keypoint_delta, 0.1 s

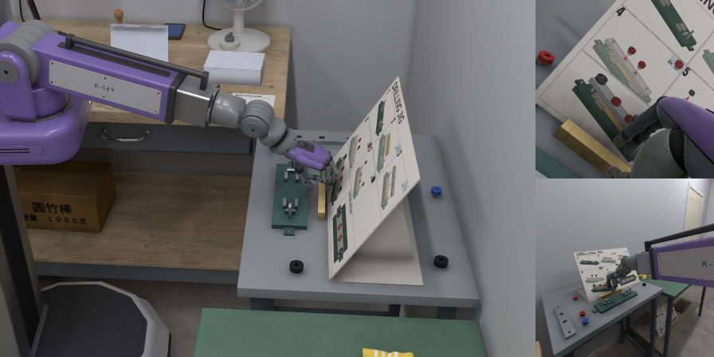R 130 957 1374, 18 98 -1, 98 -18 -6, 24, tips 15 29 122, 24 67 123, 6 67 123, -9 31 78, -18 32 70. Base. Camera 1844, 1 57 82, 100 -1 0

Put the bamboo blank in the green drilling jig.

R507503499503501499511496498t500500500i500499500m500499500r500500500l500500500
